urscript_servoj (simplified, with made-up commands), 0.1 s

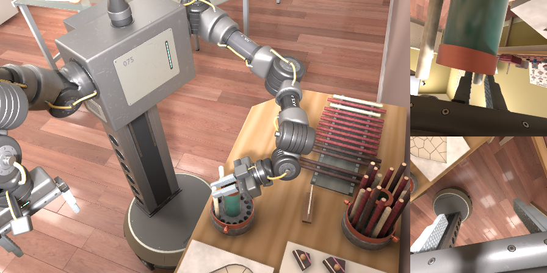R joints -13 140 18 102 -75 46 122, 420 -480 1248, 0 0 -100, 0 -100 0, 110. L joints 75 5 -83 60 -67 50 22, 474 -94 993, -59 -71 -37, 77 -64 0, 21. Torso joints 764. Base. Camera 901 -459 1813, -53 44 -73, 71 70 -10
right: servoj([-0.2298, 2.4395, 0.3073, 1.7788, -1.3079, 0.8066, 2.1374])
right: rq_move(0)
left: servoj([1.3171, 0.0833, -1.4431, 1.0525, -1.1640, 0.8691, 0.3874])
left: rq_move(207)
set_torso([0.764])
set_base([0.000, 0.000, 0.0000])

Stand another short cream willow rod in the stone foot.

right: servoj([-0.2295, 2.4397, 0.3078, 1.7796, -1.3079, 0.8065, 2.1383])
left: servoj([1.3446, 0.1019, -1.4348, 1.0620, -1.1837, 0.8899, 0.3926])
set_base([0.000, 0.000, -0.0005])
